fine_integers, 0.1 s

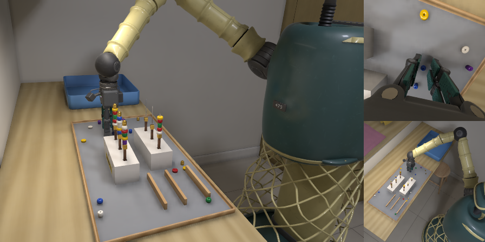R 728 -328 46, 0 0 -100, -11 -99 0, 26. Camera 1023 678 499, -48 -79 -38, -87 50 6
72763,-32755,4645,31369,-1692,-47,2609

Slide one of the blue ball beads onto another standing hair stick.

72728,-32797,3233,31372,-1694,-48,2608
